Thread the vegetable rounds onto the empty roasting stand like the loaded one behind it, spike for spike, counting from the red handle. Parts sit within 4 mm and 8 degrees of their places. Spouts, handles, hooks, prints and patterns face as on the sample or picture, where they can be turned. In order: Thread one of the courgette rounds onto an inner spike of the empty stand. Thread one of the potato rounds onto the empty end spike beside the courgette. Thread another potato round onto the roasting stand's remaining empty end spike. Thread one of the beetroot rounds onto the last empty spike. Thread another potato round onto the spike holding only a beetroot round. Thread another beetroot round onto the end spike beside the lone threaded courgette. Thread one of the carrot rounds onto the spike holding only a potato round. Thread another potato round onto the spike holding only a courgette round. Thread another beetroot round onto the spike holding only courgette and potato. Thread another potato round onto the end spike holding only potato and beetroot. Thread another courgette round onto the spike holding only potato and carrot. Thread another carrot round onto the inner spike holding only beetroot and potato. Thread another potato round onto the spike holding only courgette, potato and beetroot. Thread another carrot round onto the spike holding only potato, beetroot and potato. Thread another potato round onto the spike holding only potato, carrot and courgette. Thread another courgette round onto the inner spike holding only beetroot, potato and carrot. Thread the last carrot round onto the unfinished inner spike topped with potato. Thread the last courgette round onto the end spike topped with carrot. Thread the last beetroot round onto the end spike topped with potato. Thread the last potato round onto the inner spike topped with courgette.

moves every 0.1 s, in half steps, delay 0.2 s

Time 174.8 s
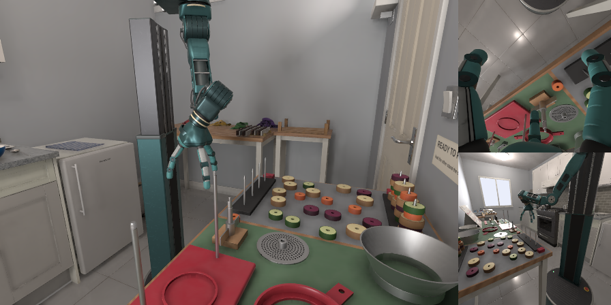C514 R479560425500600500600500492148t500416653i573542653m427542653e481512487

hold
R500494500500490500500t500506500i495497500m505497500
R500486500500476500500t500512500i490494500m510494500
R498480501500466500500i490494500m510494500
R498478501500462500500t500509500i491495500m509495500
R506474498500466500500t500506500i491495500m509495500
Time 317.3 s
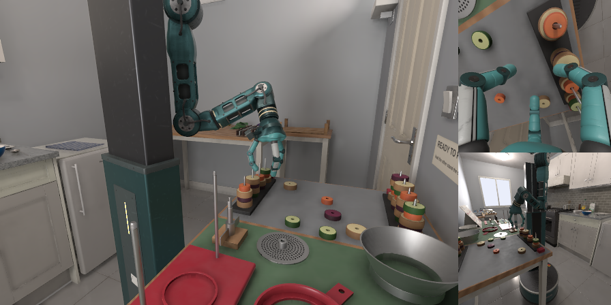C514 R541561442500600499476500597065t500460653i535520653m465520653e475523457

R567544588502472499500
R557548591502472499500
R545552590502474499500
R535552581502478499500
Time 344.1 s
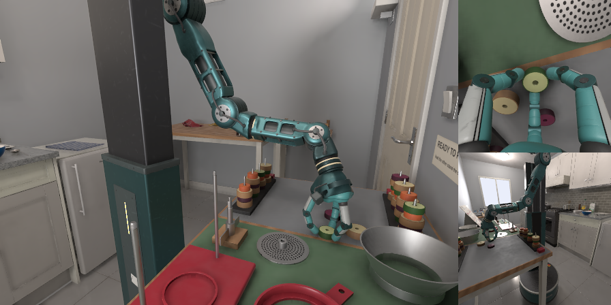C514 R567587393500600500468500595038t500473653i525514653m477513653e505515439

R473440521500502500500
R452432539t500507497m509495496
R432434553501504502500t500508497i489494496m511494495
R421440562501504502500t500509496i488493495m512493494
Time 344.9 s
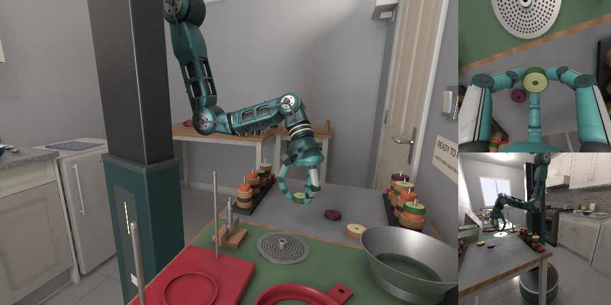C514 R548566408500600500472500596036t500474652i524514652m478513652e482523452

R411464571501506502500
R411466568501504502500
R416472564501504502500
R426482558501504502500
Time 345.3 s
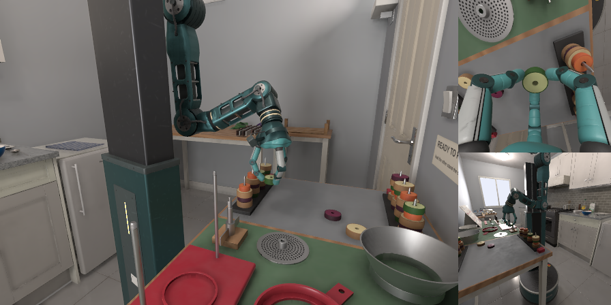C514 R530558422500600500476500597036t500474652i524514652m478513652e464523459

R449498541501504502500
R470510523
R487512509
R497506503
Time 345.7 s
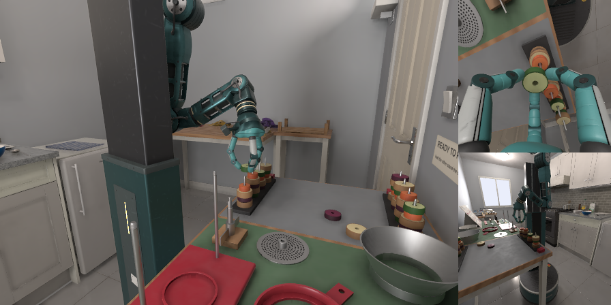C514 R516555432500600500478500598036t500474652i524514652m478513652e451521461

hold
hold
R503512500
R503522500
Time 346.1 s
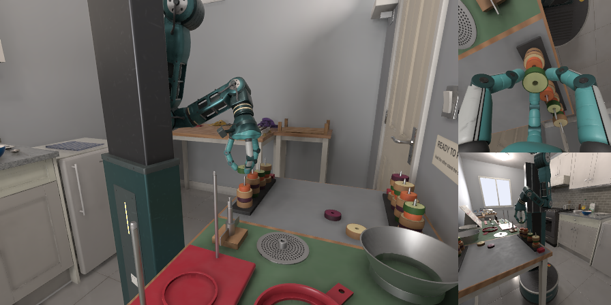C514 R516556432500600500478500598036t500474652i524514652m478513652e451521461

R503526500
R500524500
R500522500
R501522502
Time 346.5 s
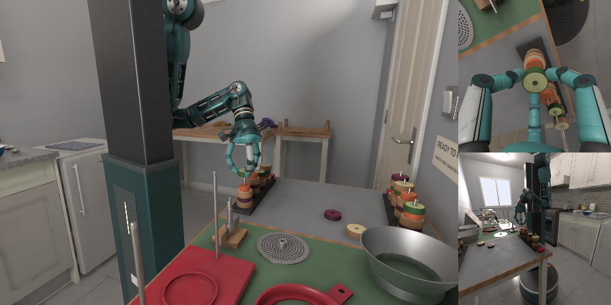C514 R516560432500600500479500598036t500474652i524514652m478512652e450521461

R501520502
hold
hold
Ri487491495
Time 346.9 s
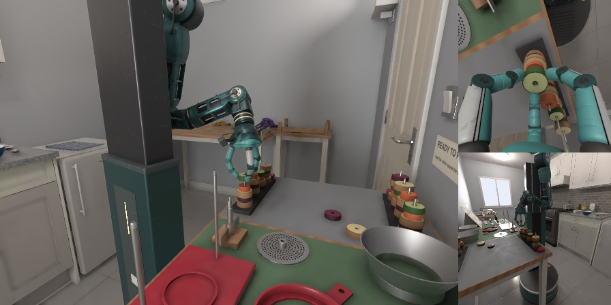C514 R516563432500600500479500598036t500474651i524514652m479512652e449520461

R501506502i487491495
R501518502i487491495
R501532502i487491495
R501538502i487491495
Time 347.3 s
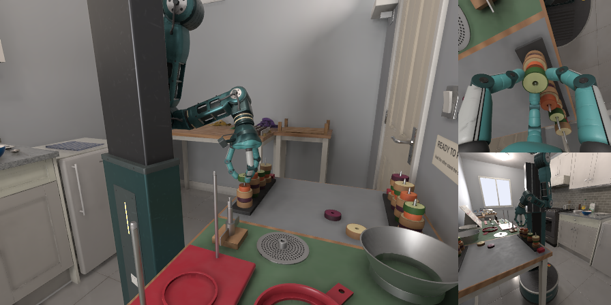C514 R516564432500600500479500598035t500474651i524514652m479512652e449520461

R501534502t500509497i487491495
R501524502i487491495
hold
hold
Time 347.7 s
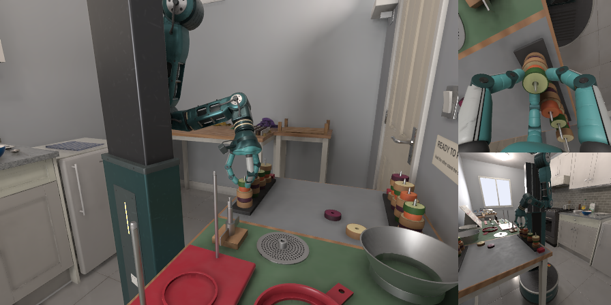C514 R516568432500600500478500598035t500474651i524514652m479512651e448520461

R501510502t500507498i490494497m509495497
R500504500t500502499i496498499m503498499
R500502500t500499500i501500500m499500500
Rt500499500
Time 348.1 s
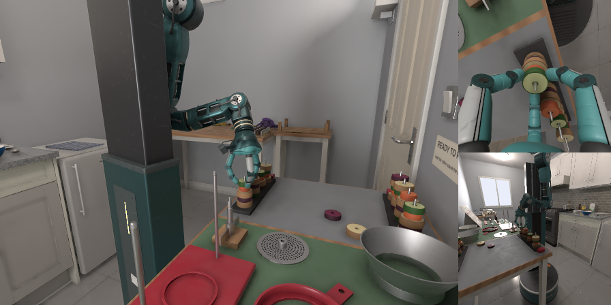C514 R516568432500600500478500598036t500474652i524514652m479512651e448520461

R500502500t500498500i501501500m499501500
R500498500t500498500i501501500m498501500
R500480500t500494500i505503500m494503501
R504462499t500491500i508505500m490506501
R519446497i506504500
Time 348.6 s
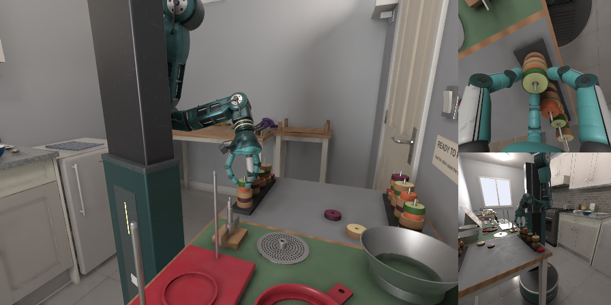C514 R516567432500600500479500598041t500471652i526515652m477513651e448520461

R538442492500496500500t500495501
R565460484500492500500
R586488477500490500500
R599514474500490500500
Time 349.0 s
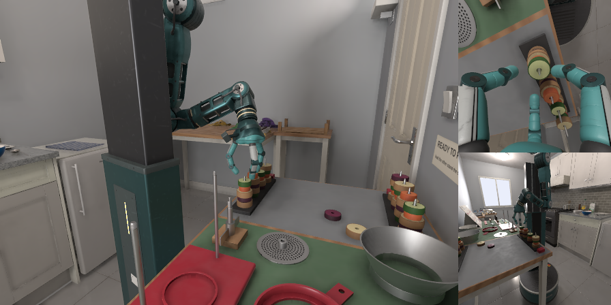C514 R521557431500600500477500597059t500462652i533519652m468519652e459523459

R603530473500490500500
R601540474500490500500
R600544475499488498500
R597544475499488498500
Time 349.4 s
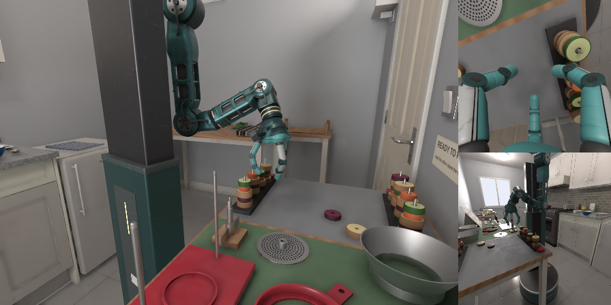C514 R544561425499600501469499595060t500462653i533519652m467519652e477523456

R597544475499490498500
R597546475499490498500
R597548475500490497500
R587548478500490497500
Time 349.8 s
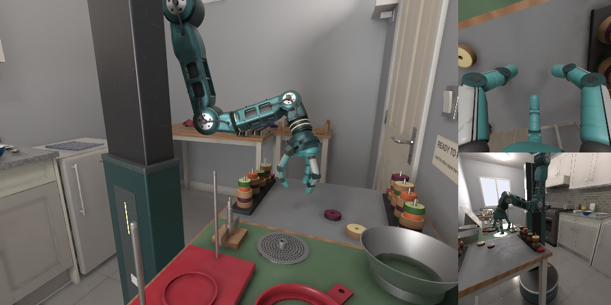C514 R561569421499600500462500593060t500462653i533519652m467519652e494520452

R572546483500492497500
R546540489499494498500
R522532495
R506520498
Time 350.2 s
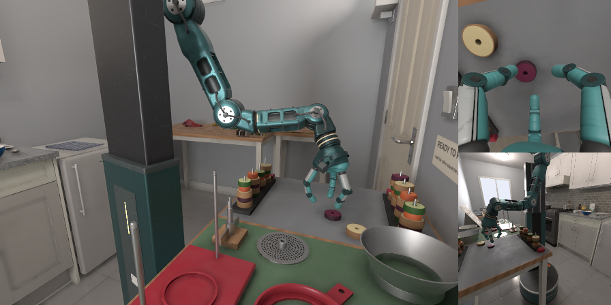C514 R578579416499600501456499590060t500462653i533519652m467519652e508514448

hold
hold
R498500501
R498502501t500503500i498499501m501499501
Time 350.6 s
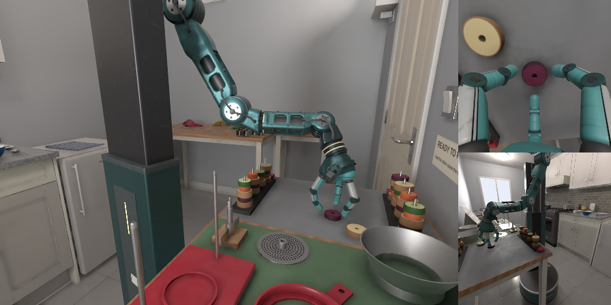C514 R580582416500600500456500590060t500462653i533519652m467519652e509514448

R498516501t500506500i496498501m503498501
R500528500i496498500
R500524500t500505500i495497500m504497500
R500514500t500505500i495497500m505497500
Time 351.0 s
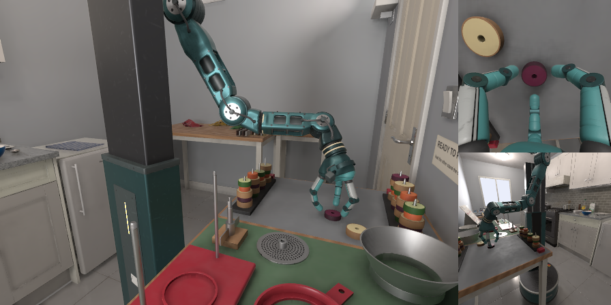C514 R580584416500600500456500590054t500466653i531518653m469518653e510514447

Rt500505500i495497500m505497500
Rt500505500i495497500m505497500
Rt500501500i499499500m505497500
Rt500506498i493496497m507496497
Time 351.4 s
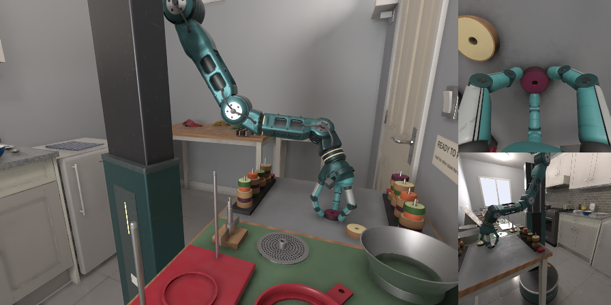C514 R580587416500600500456500590043t500471653i526515653m473515653e510513447

Rt500514494i482489492m517490492
R500498500t500523490i472484485m526485485
R500480503t500523489i471483483m528484484
R495458510500498500500
R480442533500494500500
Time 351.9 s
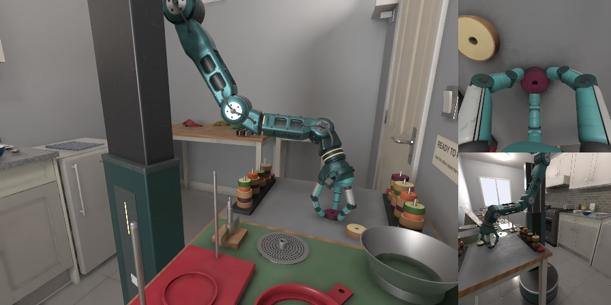C514 R580586416500600500456500590040t500473652i525514652m475514652e510514448

R464436557500490500500
R453438580500488500500
R448446590500486500500
R444456595501486502500
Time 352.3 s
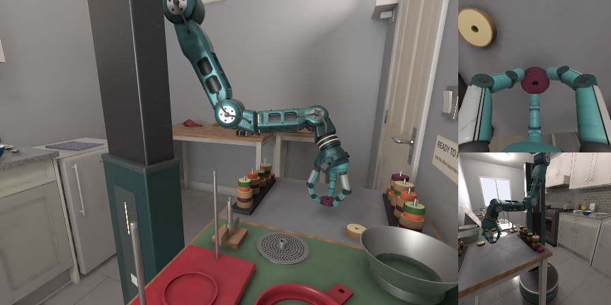C514 R575574424500600500452500587039t500474652i525514652m475514652e500518452

R443462596501484502500
R443464596501484502500
R441466598501484502500
R443468599501484502500
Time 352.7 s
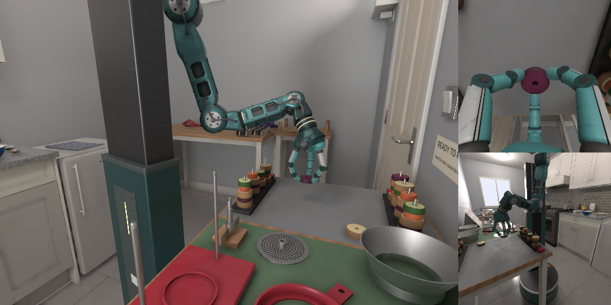C514 R564565443501600499443501582039t500474652i525514652m475514652e487522458

R443470599501484502500
R441472600501484502500
R443474599501484502500
R444478595501486502500
